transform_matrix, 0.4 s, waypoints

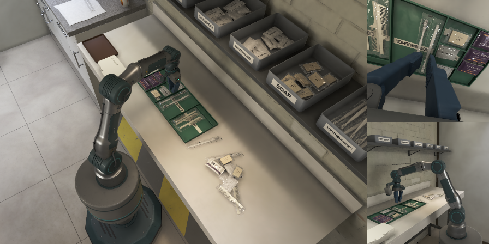R 534 178 97, 1 1 -100, -1 100 1, 14. Base. Camera -61 -843 1422, 32 49 -81, 84 -55 0
matrix: -1.000 -0.011 0.011 0.534 -0.011 1.000 0.007 0.178 -0.011 0.007 -1.000 0.097; gripper: 0.014
base: 0.000 0.000 0.000

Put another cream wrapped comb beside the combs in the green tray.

matrix: -1.000 0.015 0.009 0.533 0.015 1.000 0.007 0.166 -0.009 0.007 -1.000 0.097; gripper: 0.045
